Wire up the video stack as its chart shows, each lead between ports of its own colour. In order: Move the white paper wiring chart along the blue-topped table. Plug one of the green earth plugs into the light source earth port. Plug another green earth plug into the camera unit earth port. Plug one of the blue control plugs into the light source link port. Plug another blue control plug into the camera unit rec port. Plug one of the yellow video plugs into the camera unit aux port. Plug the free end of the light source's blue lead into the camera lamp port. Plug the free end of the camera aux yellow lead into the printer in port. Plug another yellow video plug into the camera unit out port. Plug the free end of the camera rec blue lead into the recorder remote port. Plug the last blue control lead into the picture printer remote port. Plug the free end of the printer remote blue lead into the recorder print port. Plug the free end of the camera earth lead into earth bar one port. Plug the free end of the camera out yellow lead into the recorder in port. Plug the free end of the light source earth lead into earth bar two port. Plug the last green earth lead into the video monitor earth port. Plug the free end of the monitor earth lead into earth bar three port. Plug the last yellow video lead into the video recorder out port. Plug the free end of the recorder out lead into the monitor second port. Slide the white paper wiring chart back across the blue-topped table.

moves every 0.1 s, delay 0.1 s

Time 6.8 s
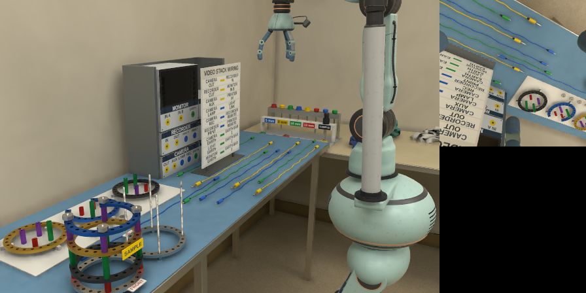C516 R557524632499600501445500417124t500430647i561535647m439535647e624481581

Rt500505500i489494500m511494500
Rt500506500i489494500m511494500
Rt500507500i490494500m510494500
Rt500508500i490494500m510494500
Rt500508500i490494496m510494496
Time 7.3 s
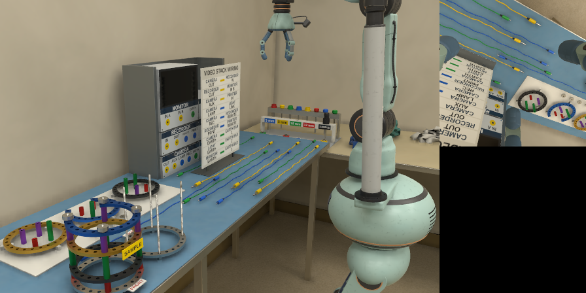C516 R557524632499600501445500417094t500440646i545526647m455526647e624481581

Rt500509500i491495494m509494494
Rt500509500 B502497501
Rt500511497i498499497m502499497 B505492501
Rt500506498i498499499m502499499 B508487502
Rt500514498i485491494m515491494 B511482503
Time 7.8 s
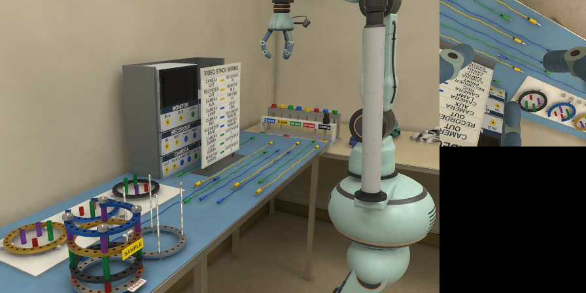C516 R557524633499600501445500417066t500455646i533519641m467519641e624481582

Rt500504496i500500499m500500499 B513478503
Rt500511497i490494496m510495496 B515475504
Rt500496498i508504502m492505502 B517472505
Rt500496499 B519469505
Rt500495499 B520467505
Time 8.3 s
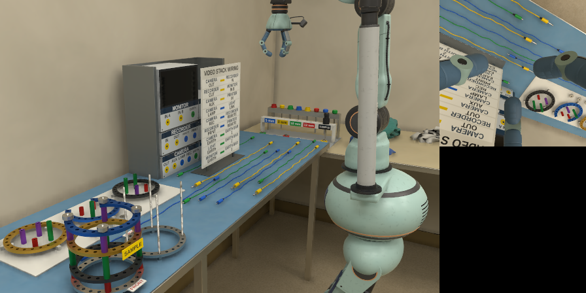C516 R557524647499600501446500416046t500466642i526515638m474515638e625481597

B521465505
B522464506
Rt500501499 B522463506
Rt500500499 B522463506
B522465505
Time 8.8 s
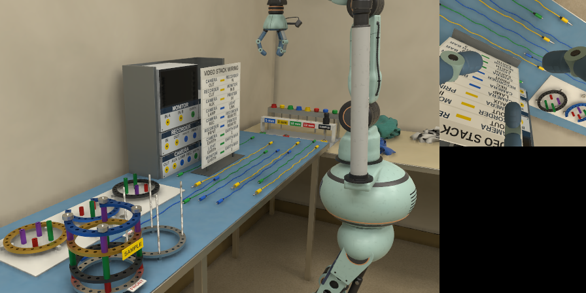C516 R556524669499600501448500415061t500462640i533519640m467519640e625481620

B521466505
B520467505
Rt500500501 B519469505
B517472505
B515476504
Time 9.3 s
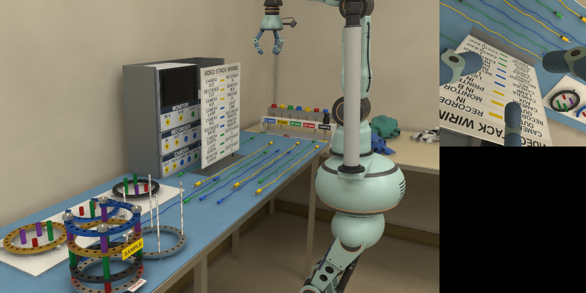C516 R555524690499600501450500414061t500461640i533519640m467519640e625481642

B513479503
B510483503
B507488502
B504492501
hold
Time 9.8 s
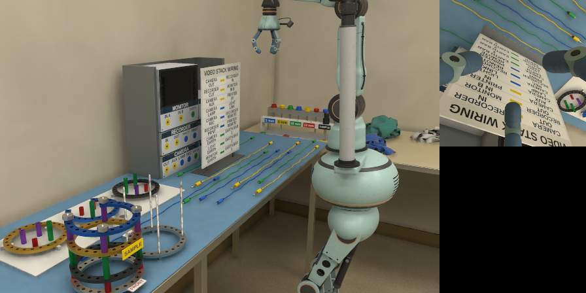C516 R554524702499600500451500413061t500462641i533519640m467519640e624481654

hold
hold
hold
hold
R491500499503508498500t500502498i496498494m504497494
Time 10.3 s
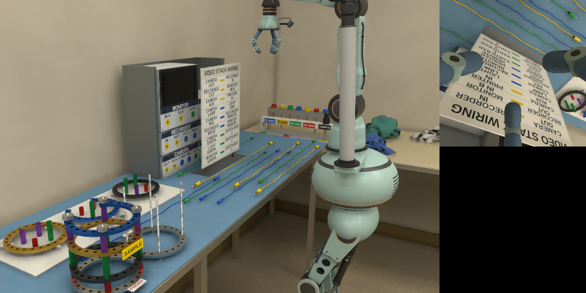C516 R554524702499600501451500413061t500462641i533519640m467519640e625481655

R480500497507518495500t500510493i490495493m510494493
R471501495510525495500t500509495i496498499m504498499
R467502494513530496500t500510495i489494497m511494497
R468502494515532498500t500499499i499499498m501499498
R469501495516532501500t500501498i500500497m500500497
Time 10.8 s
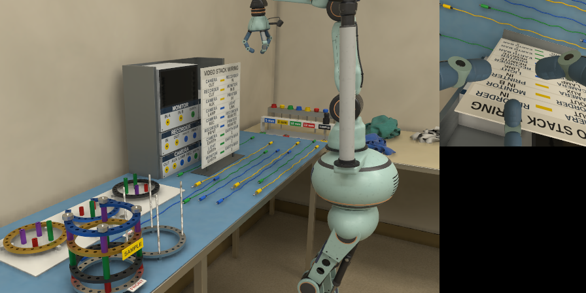C516 R543524700509599514424515437042t500472635i525515635m475515635e615482660

R469501495517532504500t500497499i501501499m499501499
R469501495518531506500t500500499
R471501495518530508500
R472502495518530510500t500502500
R472502495518529512500t500503500
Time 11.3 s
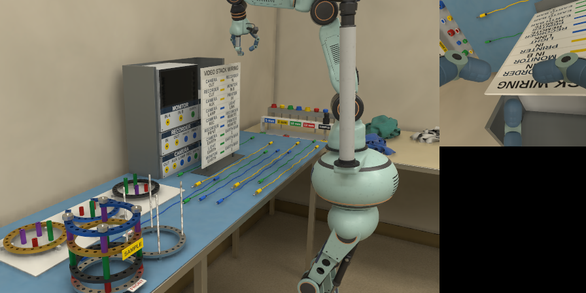C516 R526524698517592537402519497040t500471633i524514632m476514633e599486661

R472502496518528513500t500502500
R469505500517525513500
R465510504515520512500
R469512509509512507500
R476512511503504503500
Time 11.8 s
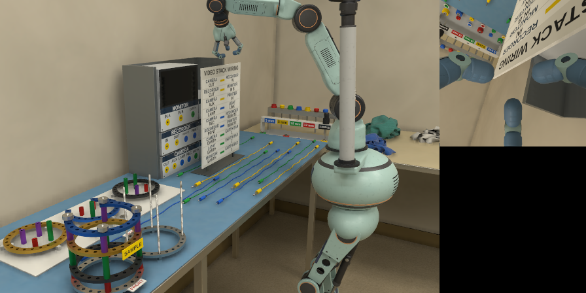C516 R510526698520581555412490546039t500473633i524514632m477514632e582493659

R488507508
R497502503
hold
hold
R499511500497500495500
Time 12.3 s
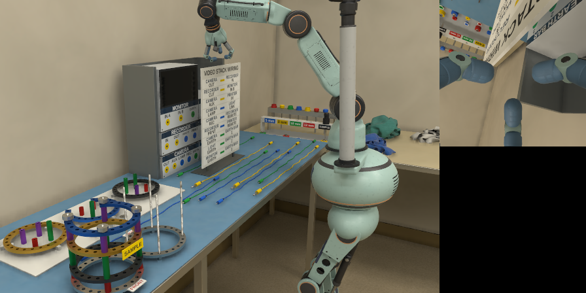C516 R503529701520580556414487549039t500473633i524514632m477514632e575497659

R499522500495500491500
R498525500495500492500
R499523500497500494500
R501520500
R501517499
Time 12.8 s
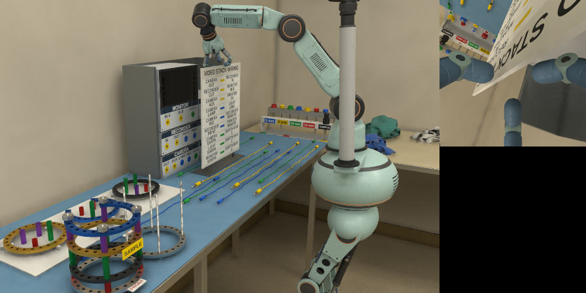C516 R503539701529581551413500549039t500473633i524514632m477514632e570501661

R500509499
R500503500
hold
hold
Rt500505500i496497500m504497500
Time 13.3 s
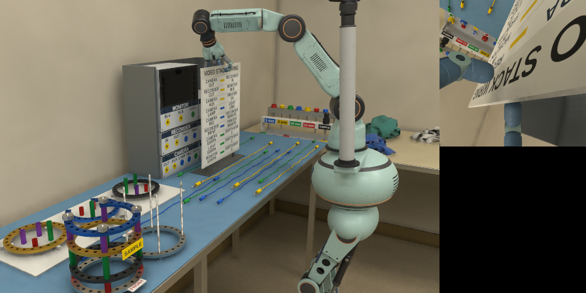C516 R503544701529581551413500549039t500473633i524514632m477514632e571501661

hold
R501500499i496497500m504497500
Rt500503500i496498500m504498500
Rt500503500i496498500m504498500
R501500500t500503500i496498500m504498500
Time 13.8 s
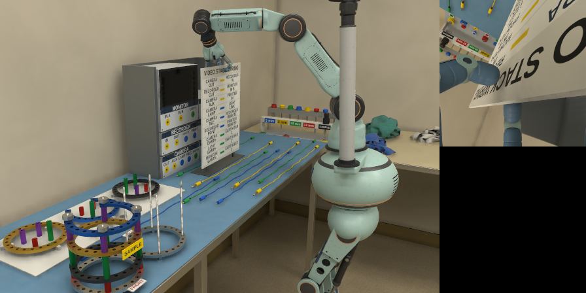C516 R503544700529581551413500549027t500479633i518510633m482510633e571500661

Rt500504500i496498500m504498500
R501499499t500504500i496498500m504498500
R501499499t500504500i496498500m504497500
R501500499t500504500i496497500m504497500
Rt500504500i496497500m504497500
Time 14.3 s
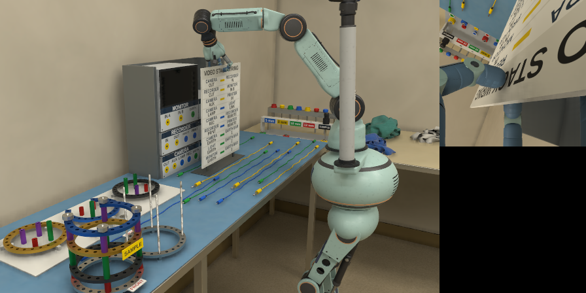C516 R504544700529581551413500549014t500485633i513507633m487507633e571500661

Rt500505500i496497500m505498500
Rt500500499i495498500m505498500
Rt500499499i495498500m505498500
Ri495497499m505497499
Rt500506497i495497496m505497496
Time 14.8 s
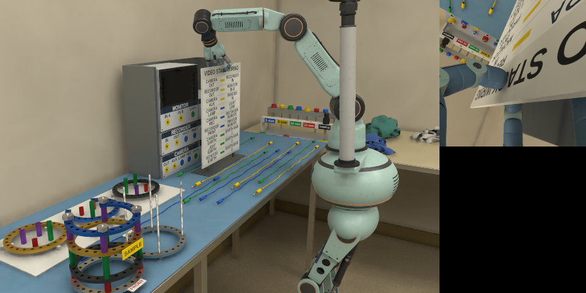C516 R504544700529581551413500549004t500485633i507504634m493504634e572500660

Rt500513492i486492487m513492487
Rt500519486i479488477m521489477
Rt500520485i477487474m523487474
R500498500
R500497500
R500495500t500519485
R500492499
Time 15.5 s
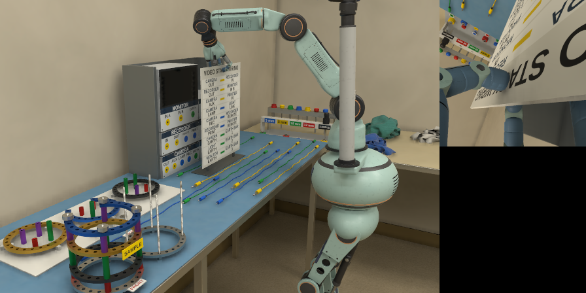C516 R504544700529581551413500549001t500489632i505504632m495504632e572500661

R501488500
R502487502
R503485504
R505485508
R507487512
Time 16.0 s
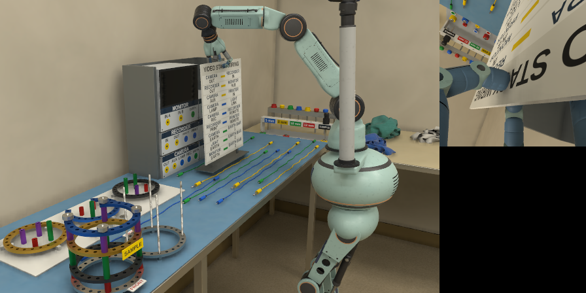C516 R504539701529581551413500549001t500489632i505505632m495505632e572500661

R510490516
R512492520
R514494524
R516495527
R517497529
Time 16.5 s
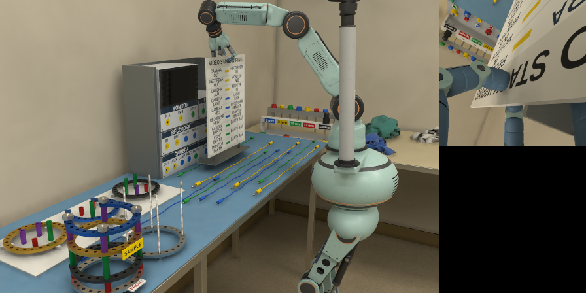C516 R510535711529581551413500549001t500489633i505505632m495505632e576497664

R518497531
R518498531
R518498531
R518497531
R517498530
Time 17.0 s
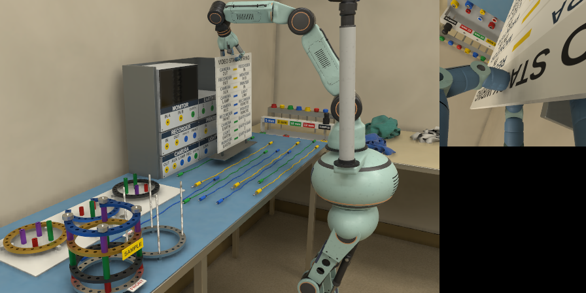C516 R519535729529581551413500549001t500489633i505505632m495505632e583494669

R518498530499500500500
R518497530
R518497531
R517498530
R517498530
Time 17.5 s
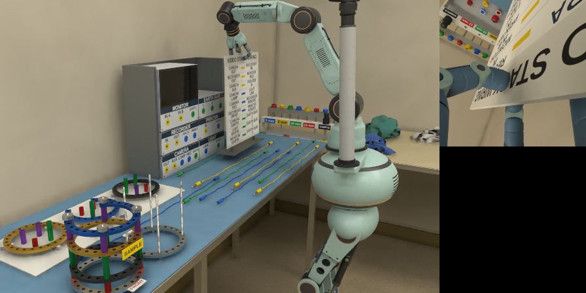C516 R529535746529581551413500549001t500489633i505505632m495505632e587493675

R517498530
R518498531
R518498531
R518497531
R517497530
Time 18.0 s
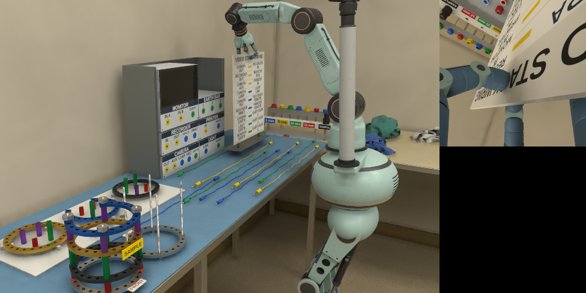C516 R538535764529581551413500549000t500489633i505505632m495505632e590494681

R517497530
R518498530
R518498530
R518498531
R517498530
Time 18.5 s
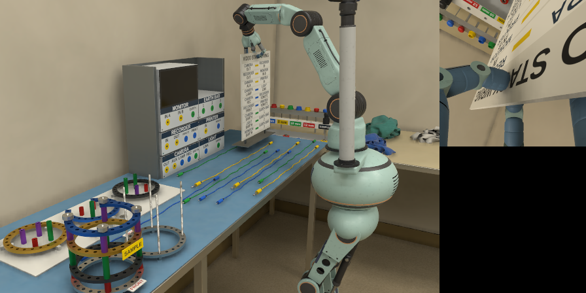C516 R548535782529581551413500549000t500489633i505505632m495505632e591496689

R517497530
R517497530
R517498530
R517499529
R515500526
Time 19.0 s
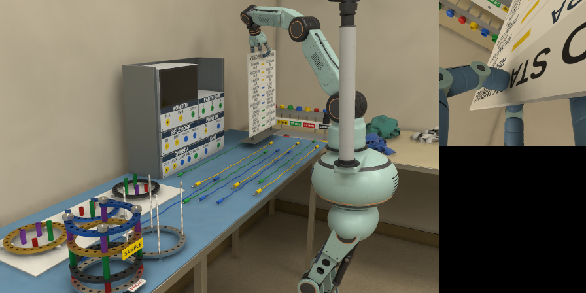C516 R557535799529581551413500549000t500489633i505505632m495505632e591502700

R513501522
R511502519
R509502515
R507502511
R505503507
